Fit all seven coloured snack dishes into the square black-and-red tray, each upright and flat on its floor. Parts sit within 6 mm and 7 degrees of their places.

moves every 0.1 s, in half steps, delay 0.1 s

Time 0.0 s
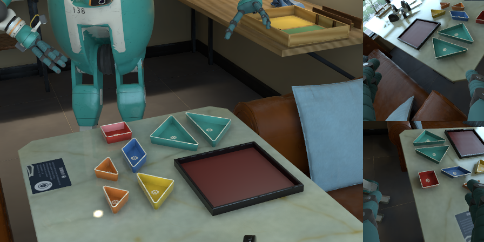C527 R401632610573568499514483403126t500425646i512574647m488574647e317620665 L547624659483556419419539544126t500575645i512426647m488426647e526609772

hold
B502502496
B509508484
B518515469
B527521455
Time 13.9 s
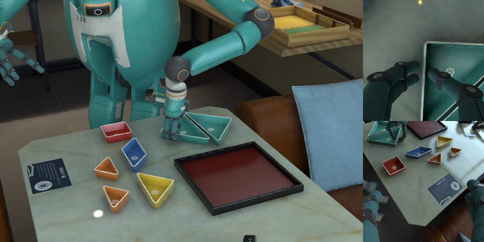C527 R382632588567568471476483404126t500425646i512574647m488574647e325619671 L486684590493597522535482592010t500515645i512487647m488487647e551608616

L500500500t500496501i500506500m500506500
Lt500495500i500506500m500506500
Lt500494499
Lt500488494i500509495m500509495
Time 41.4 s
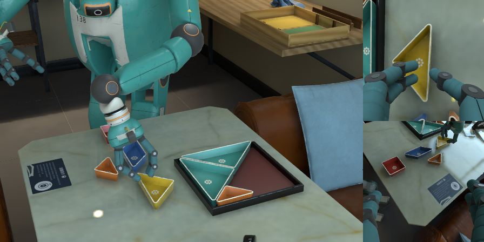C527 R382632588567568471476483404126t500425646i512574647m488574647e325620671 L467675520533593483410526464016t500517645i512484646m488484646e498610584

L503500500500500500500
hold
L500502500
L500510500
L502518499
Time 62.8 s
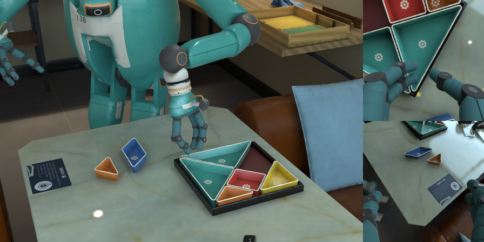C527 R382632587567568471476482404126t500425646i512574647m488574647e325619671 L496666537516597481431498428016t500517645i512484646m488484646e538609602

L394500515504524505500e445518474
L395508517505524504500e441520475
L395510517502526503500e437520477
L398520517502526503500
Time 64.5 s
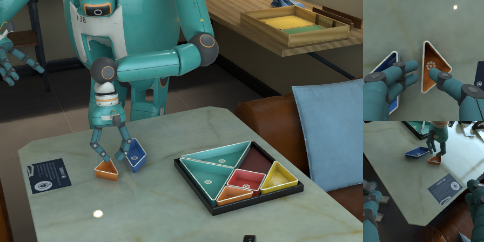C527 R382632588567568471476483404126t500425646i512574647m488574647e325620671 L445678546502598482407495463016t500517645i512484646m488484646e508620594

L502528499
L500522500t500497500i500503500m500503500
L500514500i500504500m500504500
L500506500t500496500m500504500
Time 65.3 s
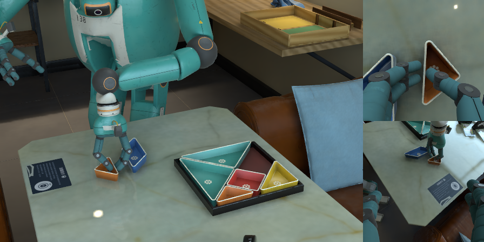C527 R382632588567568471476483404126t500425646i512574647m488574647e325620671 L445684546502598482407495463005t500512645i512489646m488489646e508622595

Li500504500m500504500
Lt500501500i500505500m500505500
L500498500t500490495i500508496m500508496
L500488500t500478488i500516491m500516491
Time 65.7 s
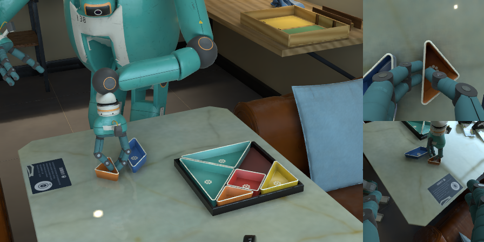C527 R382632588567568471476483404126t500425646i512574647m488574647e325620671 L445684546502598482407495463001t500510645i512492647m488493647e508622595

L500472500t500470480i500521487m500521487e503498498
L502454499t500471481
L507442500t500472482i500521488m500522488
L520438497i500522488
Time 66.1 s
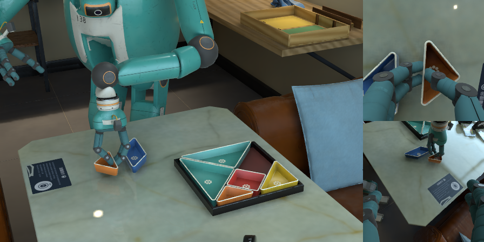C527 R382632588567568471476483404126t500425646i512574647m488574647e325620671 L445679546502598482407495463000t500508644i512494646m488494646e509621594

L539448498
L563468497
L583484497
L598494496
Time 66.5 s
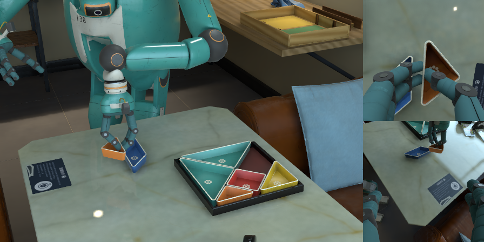C527 R382632588567568471476483404126t500425646i512574647m488574647e325620671 L454668545502598482407495463000t500508644i512494646m488494646e517616593

L606498495e579480535
L609500495e579478538
L610500497e577472539
L612502495
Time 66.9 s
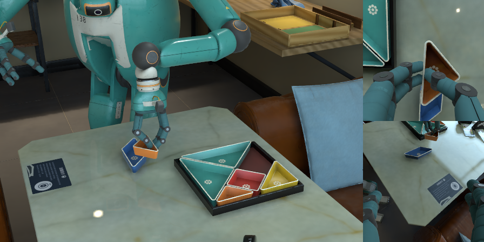C527 R382632588567568471476482404126t500425646i512574647m488574647e325619671 L476667544502598482407495463000t500508644i512494646m488494646e534611600

L611498494
L612500495
L612500495
L610502497
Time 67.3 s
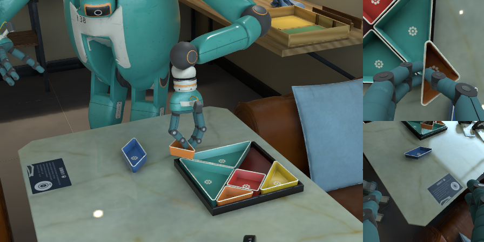C527 R382632588567568471476483404126t500425646i512574647m488574647e324620671 L503667543502598482407495463000t500508644i512494646m488494646e552601611

L610506497e539470538
L608510496
L602514496
L590518497
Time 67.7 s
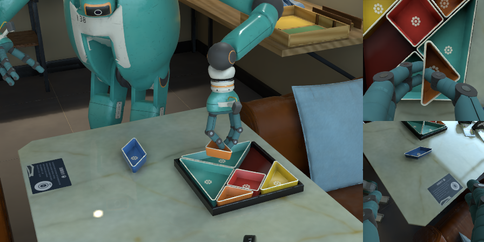C527 R382632588567568471476483404126t500425646i512574647m488574647e325620671 L526669542502598482407495463000t500508644i512494646m488494646e559595618

L572516496
L549512498
L527508499
L513504500
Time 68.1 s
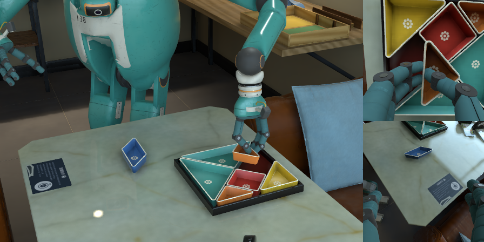C527 R382632588567568471476483404126t500425646i512574647m488574647e325620671 L539672541502598482407495463000t500508644i512494646m488494646e561593620

hold
hold
L500500500
hold
L500508500500498497500
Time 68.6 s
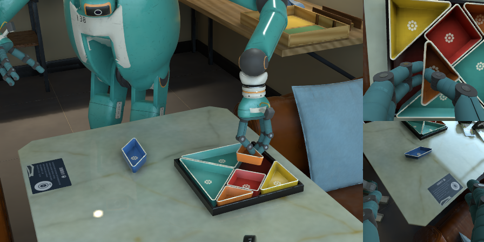C527 R382632588567568471476483404126t500425646i512574647m488574647e325620671 L541672542502598482407495463000t500508644i512494646m488494646e561593621

L500516500501498494500
L500522500
L503526500500498497500
L501530502
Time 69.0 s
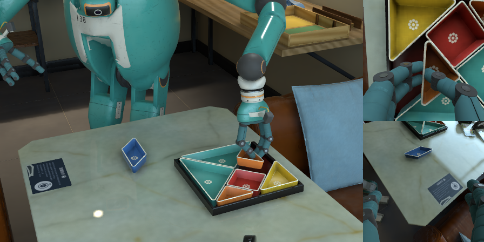C527 R382632588567568471476483404126t500425646i512574647m488574647e325620671 L541676542505598482408498462000t500508644i512494646m488494646e560595620

L500528500
L500524500
L500520500
L500514500
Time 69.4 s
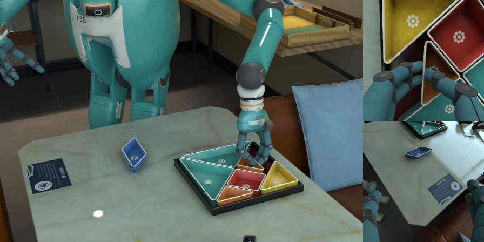C527 R382632588567568471476483404126t500425646i512574647m488574647e325620671 L541682542506598482408499461000t500508644i512494646m488494646e558599619

L500510500t500479488i500517491m500517491
Lt500492497i500506498m500506498
Lt500501500i500499500m500499500
Lt500502500i500498500m500498500
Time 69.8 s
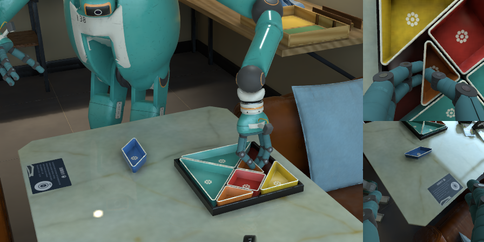C527 R382632588567568471476483404126t500425646i512574647m488574647e325620671 L541683542506598482408498461000t500508644i512493646m488493646e558600619

Lt500503499i500497499m500497499
Lt500504500i500496500m500496500
Lt500507500i500493500m500493500
Lt500505501
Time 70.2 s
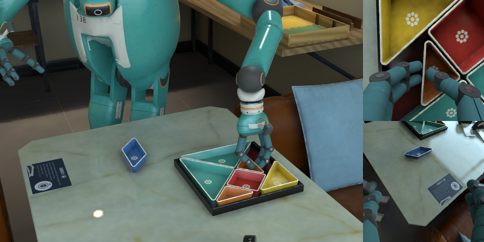C527 R382632588567568471476483404126t500425646i512574647m488574647e325620671 L541683542506598482408498461006t500513644i512489646m488489646e558600619

Lm500495501
Lt500501501i500498501
hold
L500498500t500501500
hold
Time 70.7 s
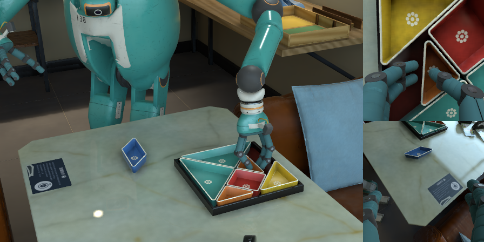C527 R382632588567568471476483404126t500425646i512574647m488574647e325620671 L541683542506598482408498461016t500517645i512484647m488484647e558600619

L500498500
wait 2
L500488500
L500472500
L496454501
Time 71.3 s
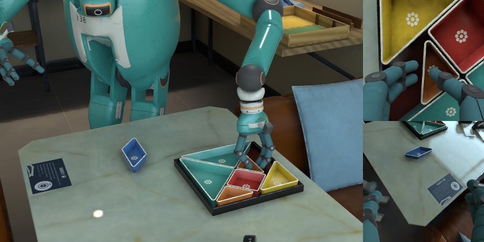C527 R382632588567568471476483404126t500425646i512574647m488574647e325620671 L541682542506598482408499461017t500518645i512484647m488484647e558599619

L490444503501500502500
L475442507e510472500
L458448511504500502500e506480498
L438466517506500501500
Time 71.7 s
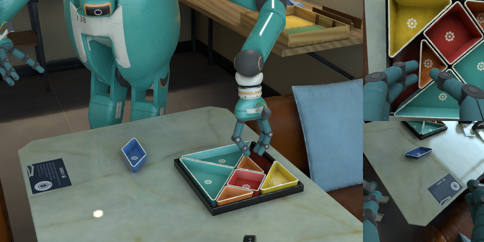C527 R382632588567568471476483404126t500425646i512574647m488574647e325620671 L537670543505598483408498461017t500518645i512484647m488484647e561592620

L420484523507500502500
L407492526505500504500
L403498528505502504500
L400502530505502504500
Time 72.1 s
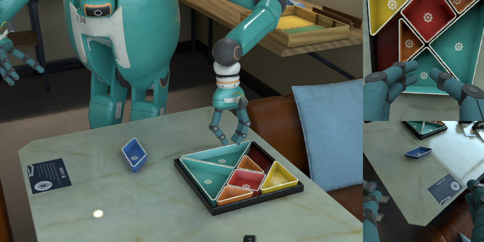C527 R382632588567568471476483404126t500425646i512574647m488574647e324620671 L522666547504599486408498461017t500518645i512484647m488484647e559593617

L400502530507500502500
L400500530508500504500
L400500530508502504500e458544474
L400506533507502502500
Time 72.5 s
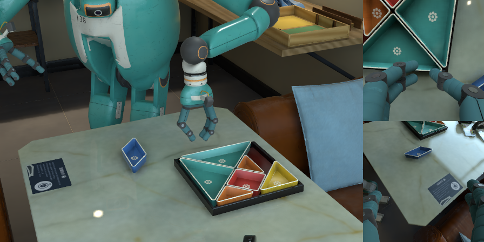C527 R382632588567568471476483404126t500425646i512574647m488574647e324620671 L501666554502600491408498462017t500518645i512484647m488484647e553600611

L401512532505500504500
L403522534505500504500
L407526530505500504500
L419528526505502504500
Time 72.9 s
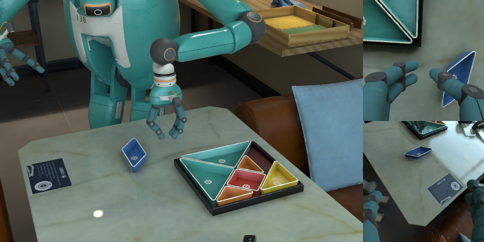C527 R382632588567568471476483404126t500425646i512574647m488574647e325620671 L477670562499600496407498463017t500518645i512484647m488484647e539612605

L437528523504502502500
L456524515503500500500
L474516509
L488508504501500502500
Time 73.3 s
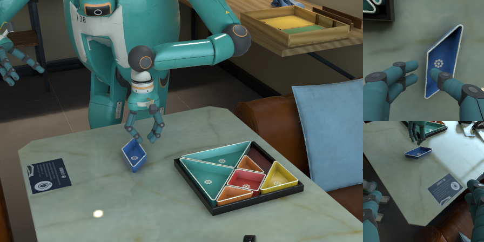C527 R382632588567568471476483404126t500425646i512574647m488574647e325620671 L465675566499600498407498463017t500518645i512484647m488484647e532617603

hold
hold
hold
L502508499
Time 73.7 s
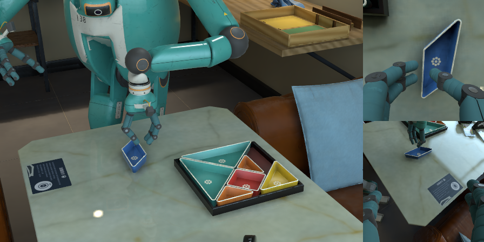C527 R382632588567568471476483404126t500425646i512574647m488574647e325619671 L464676567498600499407498463017t500518645i512484647m488484647e531618603

L502516499
L503522500
L503524500
L500524500
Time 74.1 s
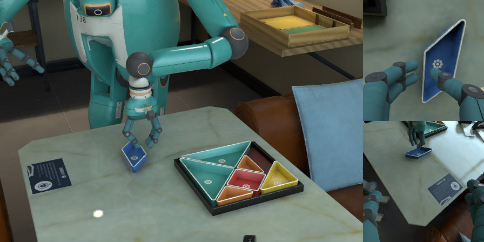C527 R382632588567568471476483404126t500425646i512574647m488574647e325620671 L464679567498600499407498463017t500518645i512484647m488484647e531618603

L500518500t500497501i500505500m500505500
L500512500t500496501i500506500
L500506500t500495500i500506500m500506500
Lt500494500i500506500m500506500
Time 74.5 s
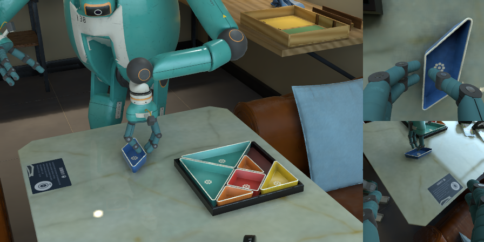C527 R382632588567568471476483404126t500425646i512574647m488574647e325620671 L464683567498600499407498463008t500514646i512489647m488488647e530620604

Lt500494500i500506500m500506500
Lt500494500i500506500m500506500
Lt500498499i500502499m500501499
Lt500488494i500510495m500509495
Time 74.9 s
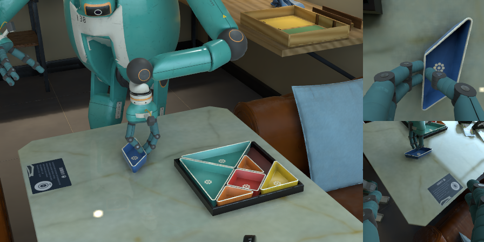C527 R382632588567568471476483404126t500425646i512574647m488574647e325619671 L464683567498600499407498463000t500510646i512493648m488493647e530620604

Lt500477486i500519490m500518490
L500498500t500470480i500524486m500524487
L500488500m500523487e501502502
L500472500i500524486m500523487
